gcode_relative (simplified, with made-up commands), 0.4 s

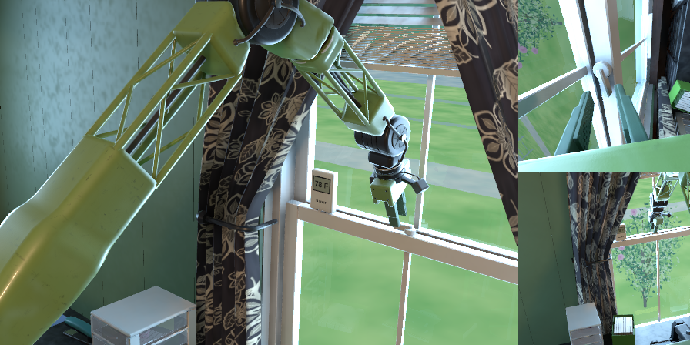R 1038 -83 1339, 42 -1 -91, -90 -10 -42, 31. Base. Camera -157 -690 1785, 73 64 -25, 66 -75 2

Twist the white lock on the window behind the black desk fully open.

G91 G1 X-40.2 Y3.1 Z58.0 A-1.8 B-8.8 C0.2 S31.2
